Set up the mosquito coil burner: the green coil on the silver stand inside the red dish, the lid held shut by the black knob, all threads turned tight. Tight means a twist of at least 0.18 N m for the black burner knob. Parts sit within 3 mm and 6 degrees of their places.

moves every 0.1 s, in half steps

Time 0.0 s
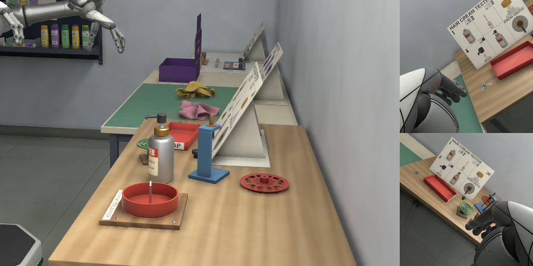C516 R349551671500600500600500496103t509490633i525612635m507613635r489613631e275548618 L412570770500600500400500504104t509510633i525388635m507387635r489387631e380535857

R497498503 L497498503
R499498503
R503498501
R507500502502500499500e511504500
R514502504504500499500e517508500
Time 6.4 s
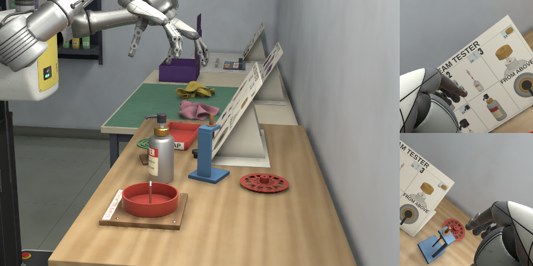C516 R470551625500600500600500497103t509490633i525612635m507613635r489613631e397538564 L491570709500600500400500504104t509510633i525388635m507387635r489387631e459534796

L496510514t500497501i500503501m500503500r500503500
L496522525t501494501i500506501m500506500r500506500
L494528532t501491500i500509500m500509500r500509500
L494530536t502490500i500510500m500510500r500510500
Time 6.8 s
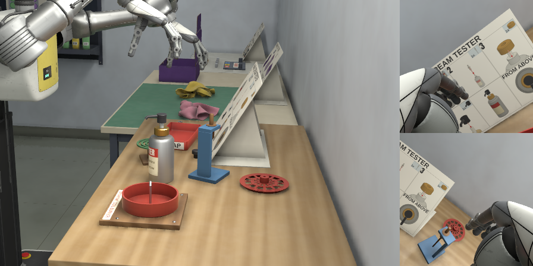C516 R470551625500600500600500497103t509490633i525612635m507613635r489613631e397538564 L490574713500600500400500504093t510503634i525395636m506394635r489393631e458537800

L493536541t502491499i500509499m500511500r500510500
L492540543t502491500i500509500m500511500r500511500
L493542545t502490500i500510500m500511500r500511500
L493542547t502490500i500510500m500510500r500511500
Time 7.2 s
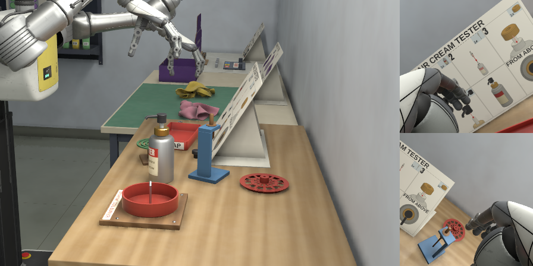C516 R470551625500600500600500497103t509490633i525612635m507613635r489613631e396538564 L489583722500600500400500504068t512491634i525407636m506408635r489407631e455542809

L493542547t502489500i500511500m500510500r500510500
L493542547t502489500i500511500m500511500r500510500
L493542545t501491501i500511500m500511500r500511500
L493542545t501491501i500505500m500507500r500510500
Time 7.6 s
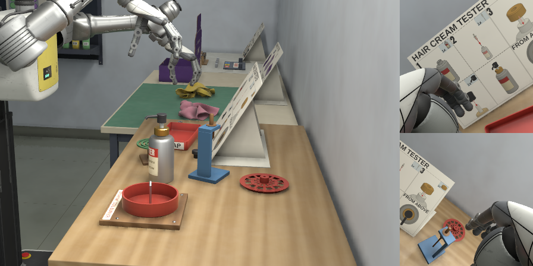C516 R470551625500600500600500497103t509490633i525612635m507613635r489613631e396538564 L488592731500600500400500504041t514478634i525422636m506422635r489421631e450547819

L493542545t501493500i500505500m500505500r500505500
L493542547t501497500i500504500m500504500r500503500
L493544547t500497499i500503500m500501500
L493544545t501488497i499507498m500504499
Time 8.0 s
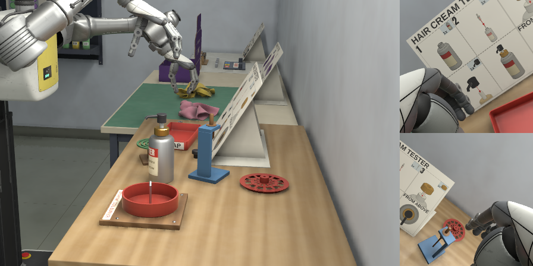C516 R470551625500600500600500497103t509490633i525612635m507613635r489613631e396538564 L487602741500600500400500504029t515472634i525427636m506427635r489427631e445551828

L492544543t500498500i500502500m500501500
L492544543t500494498i500505499m500503499
L494544542t499506502i501497501m500499501
L493544541t499505501m500499500
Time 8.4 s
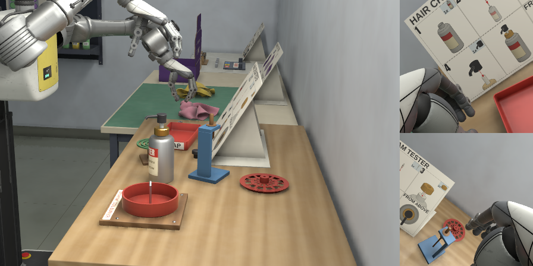C516 R470551625500600500600500497103t509490633i525612635m507613635r489613631e396538564 L486612750500600500400500504020t516466633i525431635m506429635r489427631e438555836

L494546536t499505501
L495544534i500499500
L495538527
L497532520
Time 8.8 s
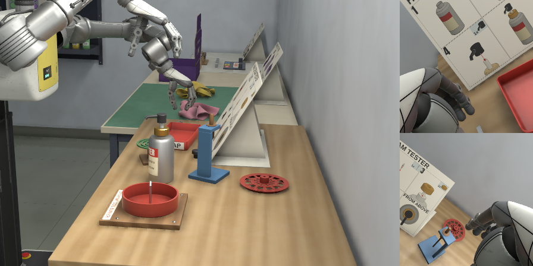C516 R470551625500600500600500497103t509490633i525612635m507613635r489613631e396538564 L486622757500600500400500504027t515471634i525428635m506428635r489427631e433559841

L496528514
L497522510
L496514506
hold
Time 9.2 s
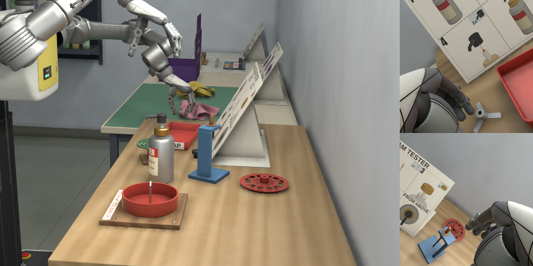C516 R470551625500600500600500497103t509490633i525612635m507613635r489613631e396538564 L485627759500600500400500504027t515471634i525428635m506428635r489427631e431561842

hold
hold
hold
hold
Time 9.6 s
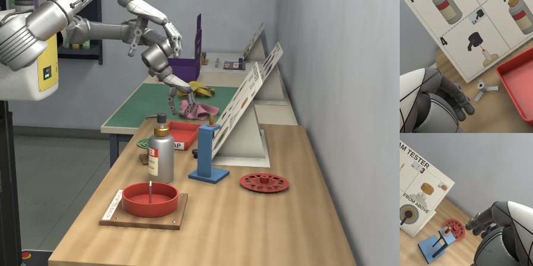C516 R470551625500600500600500497103t509490633i525612635m507613635r489613631e396538564 L485627759500600500400500504027t515471634i525428635m506428635r489427631e431561842

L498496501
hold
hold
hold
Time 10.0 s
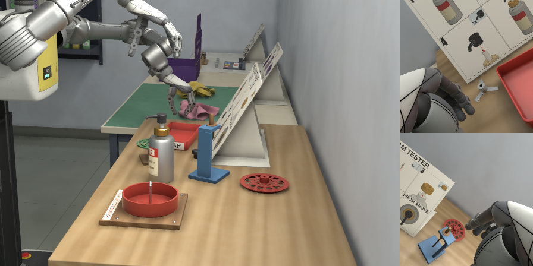C516 R470551625500600500600500497103t509490633i525612635m507613635r489613631e396538564 L485626759500600500400500504027t515471634i525428635m506428635r489427631e431561842

L502472499500492500500
L511448494500484500500
L539454478500480500500
L569476461500480500500
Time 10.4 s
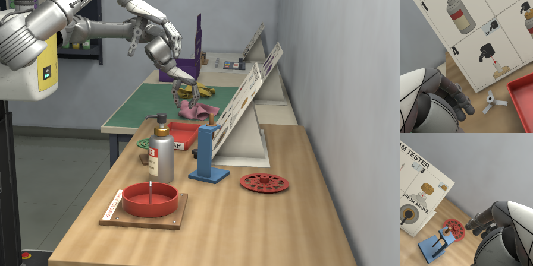C516 R470551625500600500600500497103t509490633i525612635m507613635r489613631e397538564 L491618756500600500400500492027t515471634i525428635m506428635r489427631e435559838

R500500500 L581506454500480500500
L575530459500480500500
L548540474501484497500e533538450
L521538488501490497500e515536471
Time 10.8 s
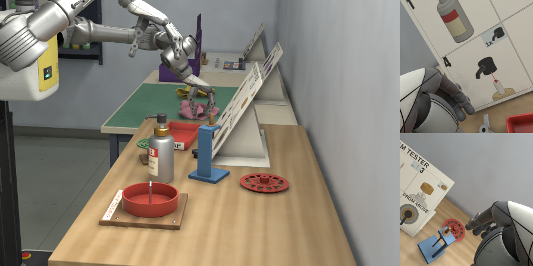C516 R471551625500600500600500497103t509490633i525612635m507613635r489613631e397538564 L505625748499600500402499479027t515471634i525428635m506428635r489427631e446564825

L505524496
hold
L499500503499500498500
hold
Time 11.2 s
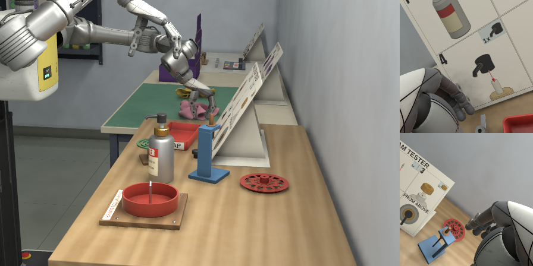C516 R470551625500600500600500497103t509490633i525612635m507613635r489613631e396538564 L506627748500600500402500478027t515471634i525428635m506428635r489427631e447567823

hold
hold
L496514501
L496528501
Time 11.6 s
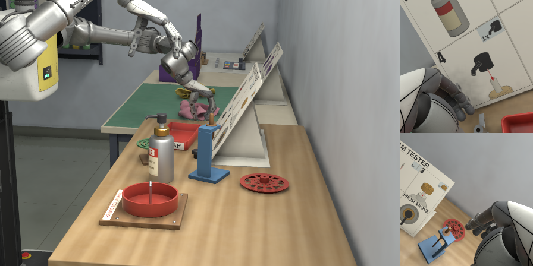C516 R470551625500600500600500497103t509490633i525612635m507613635r489613631e396538564 L505629748500600500402500479027t515471634i525428635m506428635r489427631e446568823

L498532501
L499530503t500499500i500502500m500501500r500502500
L499526503t501496500i500505500m500504500r500505500
L498520501r500505500
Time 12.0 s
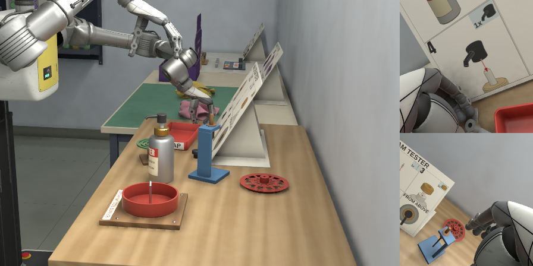C516 R470551625500600500600500497103t509490633i525612635m507613635r489613631e396538564 L506635748500600500402500478022t515468634i525431635m506430635r489431631e446571823

L496510501t501496500i500505500m500504500r500505500
L496502501t501497500i500505500m500504500r500505500
Lt500497500i500505500m500504500r500505500
Lt500497500i500505500m500504500r500505500
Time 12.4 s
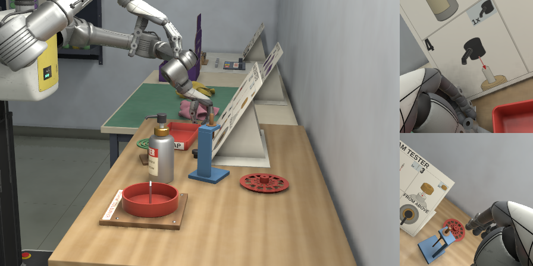C516 R470551625500600500600500497103t509490633i525612635m507613635r489613631e396538564 L505636748500600500402500478014t516465634i525436636m506435635r489437631e446572822

Lt500501500i500501500m500504500r500505500
Lm500504500r500505500
Lm500505500r500505500
Lt500496499i499503499m500499500r500502500
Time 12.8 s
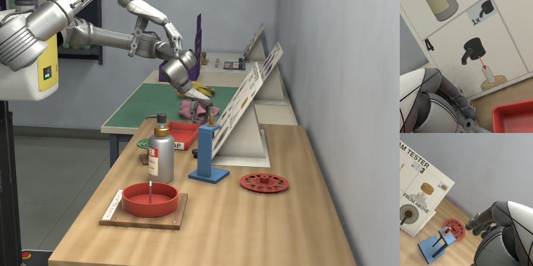C516 R470551625500600500600500497103t509490633i525612635m507613635r489613631e396538564 L505636748500600500402500478013t516467634i525437636m506439636r489443632e446572822

Lt501491498i499505498m500499499
Lt501493499i499504499
Lt500495499
Lt500495499i499505499m500502500
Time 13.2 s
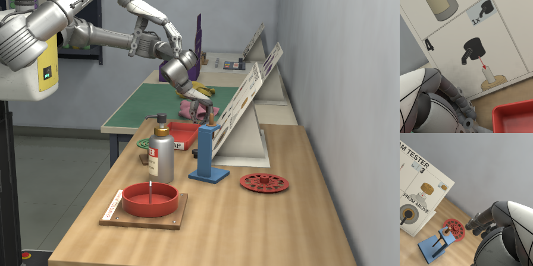C516 R470551625500600500600500497103t509490633i525612635m507613635r489613631e396538564 L505636748500600500402500478011t516464634i525437636m506438635r489443632e446572822

Lt500494498i499506498
Lt500493498
Lt500492498i499507498m500502499r500501500
L498494501t500492498
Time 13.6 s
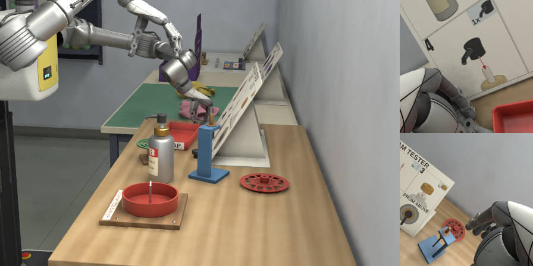C516 R470551625500600500600500497103t509490633i525612635m507613635r489613631e396538564 L505636748500600500402500478011t516465634i525438636m506439635r489443632e446572822

L498472501
L499444503
L499418503t500492498i499506498
L498402501t500492498
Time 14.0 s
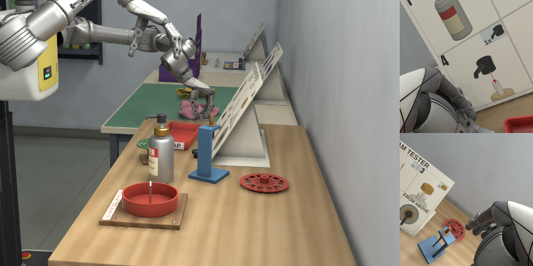C516 R470551625500600500600500497103t509490633i525612635m507613635r489613631e396538564 L505623748500600500402500478010t516464634i525438636m506439635r489444632e446566823

L498394501t500491498
L498394501t500490497
L499396503t500489497i499507497m500502499
L498396501t500489497i499508497m500503499e507454495
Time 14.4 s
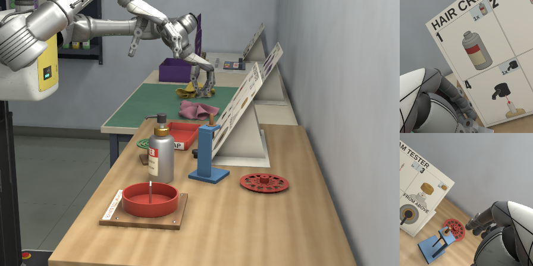C516 R470551625500600500600500497103t509490633i525612635m507613635r489613631e396538564 L505601748500600500402500478010t516464634i525438636m506438635r489444631e447553824

L499396503t500490497e506454492
L499398503t500490497e504454492
L498412501t500490497
L498432501t500490497
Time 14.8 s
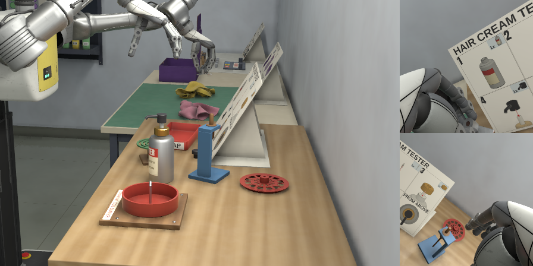C516 R470551625500600500600500497103t509490633i525612635m507613635r489613631e396539564 L505581748500600500402500479009t516463634i525438635m506438635r489444631e448544823

L499462503t500490497
L499486503t500490497
Lt500490497
Lt500490497
Lt500490497
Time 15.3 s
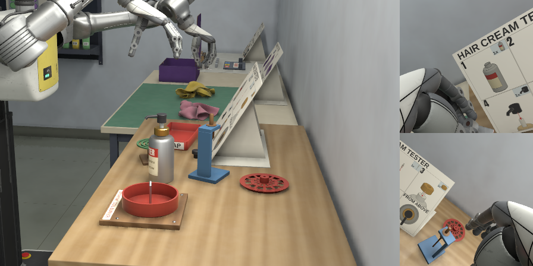C516 R470551625500600500600500497103t509490633i525612635m507613635r489613631e396539564 L506578748500600500402500478009t516463634i525438635m506438635r489444631e448541823

Lt500490497
L496500501t500490497
L495500504t500490497
Lt500490497
Lt500490497
L498498501t500490497
Lt500490497
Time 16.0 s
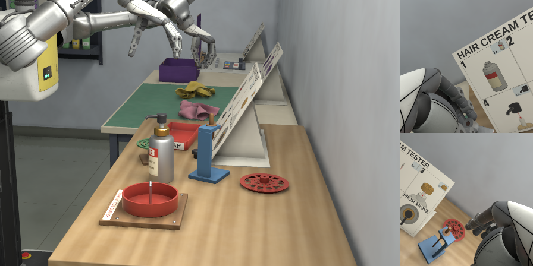C516 R470551625500600500600500497103t509490633i525612635m507613635r489613631e396539564 L505578748500600500402500478009t516463634i525438635m506438635r489444631e448541823

Lt500490497 B500498500
Lt500490497 B501493500
Lt500490497 B501486500
Lt499490497 B502478500
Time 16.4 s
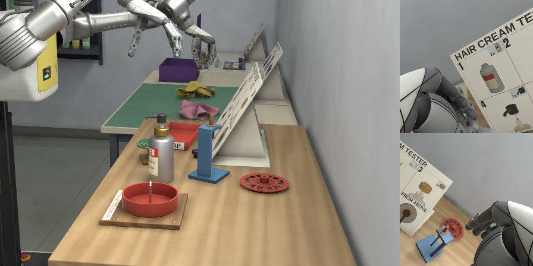C516 R470551622500600500600500497103t509490633i525612635m507613635r489613631e397539561 L506578744500600500402500478009t516463634i525438635m506438635r489444631e448541820

Lt499490497 B503471500
Lt499490497 B503464500
Lt499490497 B503457500
Lt499490497 B504451500
